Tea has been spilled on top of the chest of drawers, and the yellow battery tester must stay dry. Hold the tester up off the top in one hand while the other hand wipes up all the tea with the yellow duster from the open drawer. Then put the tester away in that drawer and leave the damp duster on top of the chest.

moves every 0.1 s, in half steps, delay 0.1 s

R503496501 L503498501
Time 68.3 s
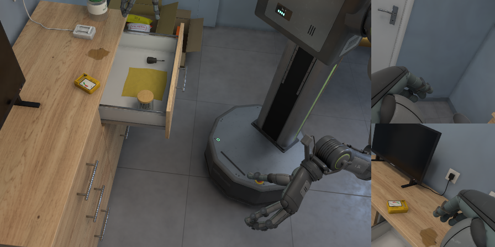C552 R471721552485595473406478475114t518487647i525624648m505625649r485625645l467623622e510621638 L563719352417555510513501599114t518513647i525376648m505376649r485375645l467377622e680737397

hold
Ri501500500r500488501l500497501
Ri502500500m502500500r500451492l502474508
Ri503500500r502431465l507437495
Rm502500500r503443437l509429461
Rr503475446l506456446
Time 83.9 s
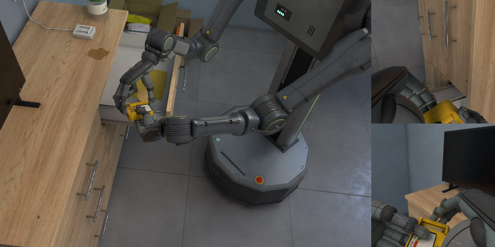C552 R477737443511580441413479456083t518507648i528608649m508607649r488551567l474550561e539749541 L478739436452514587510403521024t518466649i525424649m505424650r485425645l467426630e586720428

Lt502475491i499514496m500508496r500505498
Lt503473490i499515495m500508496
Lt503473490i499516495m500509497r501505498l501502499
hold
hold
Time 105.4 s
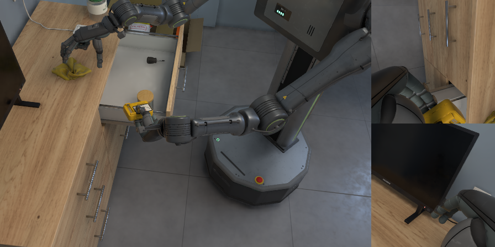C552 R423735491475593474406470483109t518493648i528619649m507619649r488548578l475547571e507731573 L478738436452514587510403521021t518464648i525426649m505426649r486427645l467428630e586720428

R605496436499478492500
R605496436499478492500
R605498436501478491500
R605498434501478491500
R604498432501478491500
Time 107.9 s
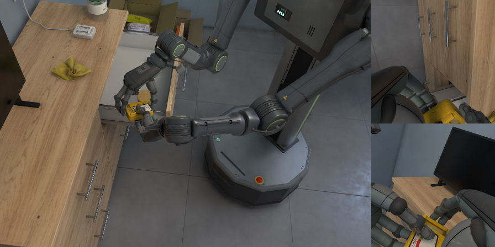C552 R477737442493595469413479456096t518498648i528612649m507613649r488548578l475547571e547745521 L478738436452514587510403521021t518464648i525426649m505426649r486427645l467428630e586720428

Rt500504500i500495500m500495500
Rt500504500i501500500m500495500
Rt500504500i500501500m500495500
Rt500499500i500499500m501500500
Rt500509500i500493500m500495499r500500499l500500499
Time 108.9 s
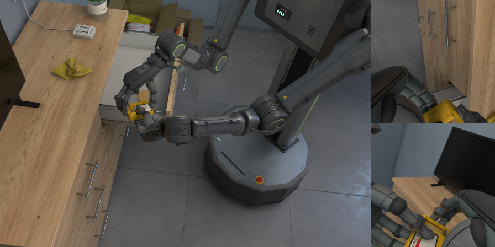C552 R477737442493595469413479456083t518506648i528607649m507607649r488548574l475547567e546745521 L478738436452514587510403521021t518465648i525426649m505426649r486427645l467428630e586720428

Rt502529498r500501497l500501497
hold
Rr500501497l500500497 Lt498480494i499513496m500505499r500503499l501500500
R503498503 Lt499493499i500505499m500502500r500501500
R502498504r500501497l500501498 L504496498t500501500i500499500m500499500r500499500l500499500
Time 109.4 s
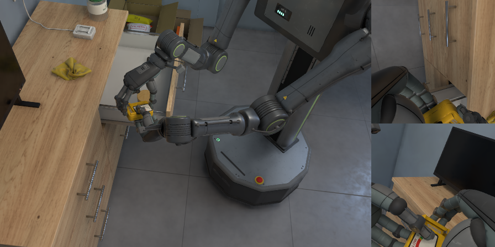C552 R477737442493595469413479456083t518506648i528607649m507606649r488549569l475548562e546745521 L478738436452514587510403521021t518465648i525426649m505426650r485427645l467428630e586720428

hold
R502498504 L504496498t500500499m500499499r500499500l500499500
R500498504r499502499 L506498498i500499500m500499500r500499500l500499500
R499500507 L507498495t500502500i500497500m500497500r500497500l500497500
R494500516 L510496487t500506500i500493500m500493500r500492500l500491500
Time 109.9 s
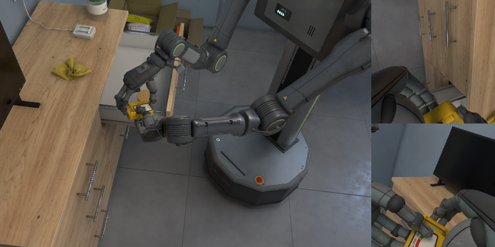C552 R477737442493595469413479456083t519505648i528607649m508606649r488551567l474549561e546745521 L478738436452514587510403521026t518467648i525424649m505424649r485425645l467427630e586720427

R485502532 L515494479t500509500i500491500m500491500r500489500l500486500
R469506561 L524490459t500510500i500490500m500490500r500488500l500486500
R459510587 L535488444t500509500i500490500m500489500r500489500l500487500
R459514609497508499500 L542486430t500510500i500489500m500489500r500490500l501491500
R470518619497516497500 L544486425t500510500i500489500m500489500r500490500l500488500
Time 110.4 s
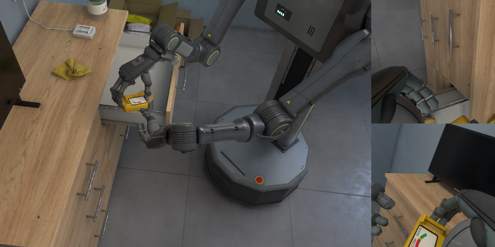C552 R471739454493595469413479456083t519505648i528607649m508606649r488551567l474549561e540747532 L483737427452514587510403521053t518480648i525409649m505409649r485408645l467407630e589720423

R490520624497528497500 L544486425t500511500i500489500m500490500r500489500l501491500
R506520626497536497500 L542486430t500511500i500489500m500489500r500489500l500491500
R514522626497542497500 L535488444t500510500i500490500m500490500r500490499l500493499
R519522627496544495500 L525492461
R519524627496544495500 L514494481r500497500l500496498
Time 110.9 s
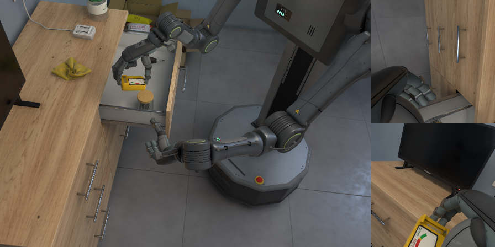C552 R469744483487594468404480480083t519505648i528607649m508606649r488551567l474549561e540752558 L492734412452514587510403521087t518496648i525392650m505392650r485392645l467392629e595720411

R520524629496544495500 Ll500497499
R518522629497544497500
R517522627498544496500
R519522627498544496500
R519522627498544494500
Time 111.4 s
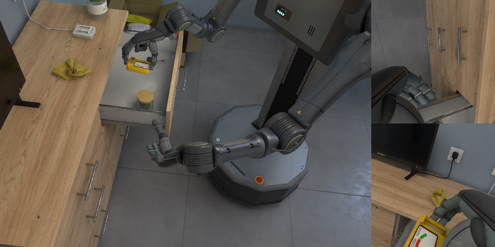C552 R472750512480593470402484514083t519505648i528607649m508606649r488551567l474549561e550753580 L492734410452514587510403521090t518498648i525390649m505391649r485390645l467388628e596719409

R519522627496544495500
R516522626496544495500
R517522623497544497500
R516520615498540496500 L504498498
R514516590498532496500
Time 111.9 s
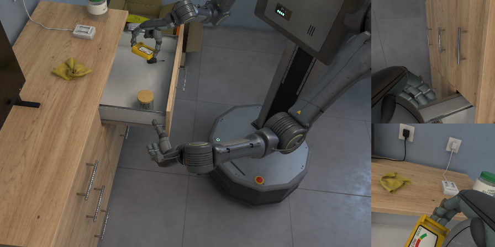C552 R476755541474593475412488547083t519505648i528607649m508606649r488551567l474549561e556748604 L492734410452514587510403521090t518498648i525390649m505391649r485390645l467388628e596719409

R509510561499522498500t500530498
R505504533500512500500
R504500514
hold
hold
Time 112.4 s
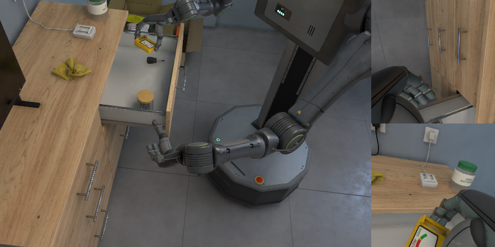C552 R477757552472593477419489558083t517505648i528607649m508606649r488551567l474549561e559743615 L492734410452514587510403521090t518498648i525390649m505391649r485390645l467388628e596719409

hold
hold
R499510498503496497500 L503498501
R495528498504492494500
R487554499509484492500
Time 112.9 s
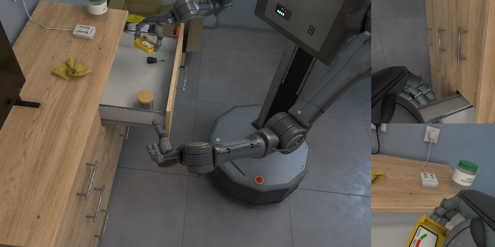C552 R477759552473594478418490557083t517505648i528607649m508606649r488551567l474549561e559743615 L492734410452514587510403521090t518498648i525390649m505391649r485390645l467388628e596719409

R482576499512476488500
R478592499515470485500
R475600498515468485500
R475604498515470485500t503530498m499485499
R477608497514472487500
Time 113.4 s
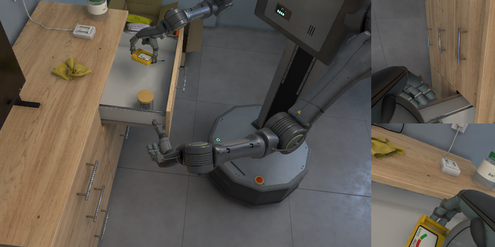C552 R472778552487598484408494538083t517505648i528607649m508606649r488551567l474549561e559743615 L492734410452514587510403521090t518498648i525390649m505391649r485390645l467388628e596719409

R481612497511478491500
R486612497508486494500
R493612499
R496604500
R498582501
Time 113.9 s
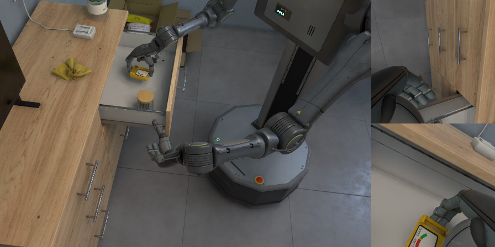C552 R468804551496599491403498526083t519505648i528607649m507606649r488551567l474549561e561747608 L492734410452514587510403521090t518498648i525390649m505391649r485390645l467388628e596719409

R500556500
R502532499
R502518499500500500500
R502508499t500530498i500485500
hold
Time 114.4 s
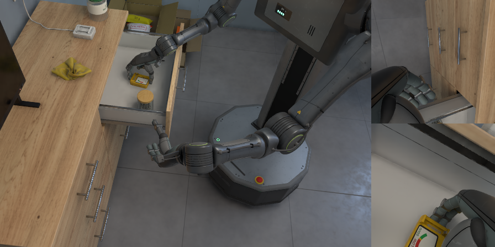C552 R468815551495599490403498525083t519505648i528607649m507606649r488551567l474549561e564750604 L493734410452514587510403521090t518498648i525390649m505391649r485390645l467388628e596719409

hold
R503502501t500523499i500489500m500489499
Rt500508500i500496500m500496500
R503500501t501500500i500501500m500501500
Rt500499500
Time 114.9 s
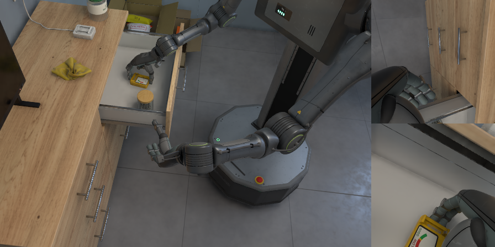C552 R468815551495599491403497526085t518504648i528607649m507606649r488551567l474549561e564750603 L492734410452514587510403521090t518498648i525390649m505391649r485390645l467388628e596719409

R503496501i500501500m500501500
R502492499t500500501i500501500m500501500
R502480499t500498500i500503500m500503500
R502464499t500494500i500506500m500507500r500498503l500499502
R503436501t500491499i500509500m500510500r500499503l500499504
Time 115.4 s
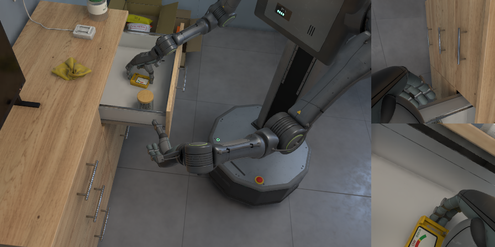C552 R468813551496599490403498526091t518501648i528610649m507610649r488551567l474549561e564750604 L492734410452514587510403521090t518498648i525390649m505391649r485390645l467388628e596719409

R503412501t500491500i500509500m500510500r500498508
R506394500497504503500r500499505l501498506
R511386500495508504500r500500504
R518384501491516508500r500500502l500500503
R525384502488522512500r500500502l501500502
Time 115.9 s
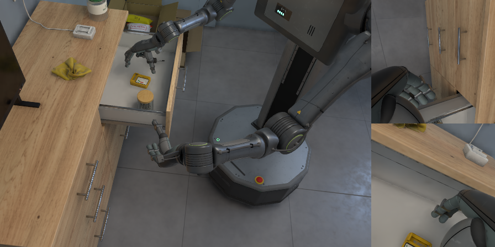C552 R469792551493599489404496529112t518491648i529621649m507621649r488549575l474547568e560746611 L492734410452514587510403521090t518498648i525390649m505391649r485390645l467388628e596719409

R530386505486528513500r500500502l501500502
R532388504485530515500r500500502
R532390504485530515500r500499501l500500501
R532398504485528515500r500499501
R525418502488522512500
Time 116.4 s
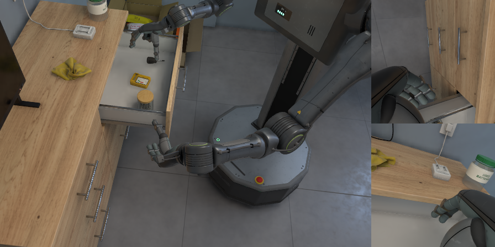C552 R474767552478596480414491549112t518491648i529621649m507621649r488549578l474547570e560743616 L492734410452514587510403521090t518498648i525390649m505391649r485390645l467388628e596719409

R518444501492516508500
R509468501495510504500
R504486500498504501500
hold
hold
